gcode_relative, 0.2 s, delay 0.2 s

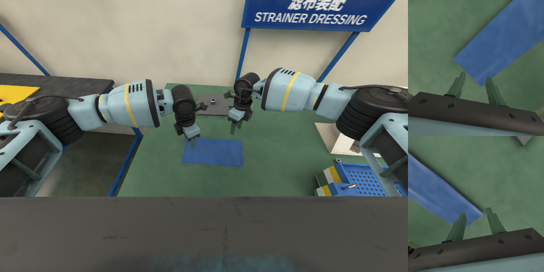R 538 -147 80, -15 1 -99, 75 -65 -12, 45. L 473 59 90, 0 -2 -100, -86 -50 1, 45. Base. Head 0 54. Camera 152 0 568, 58 0 -81, 0 -100 0

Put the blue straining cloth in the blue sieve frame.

T1 G91 G1 X-1.8 Y8.8 Z-0.9 A-1.0 B0.3 C-7.1 S45.1
T2 G91 G1 X-9.2 Y-9.1 Z-3.3 A-0.9 B-1.9 C7.0 S45.1
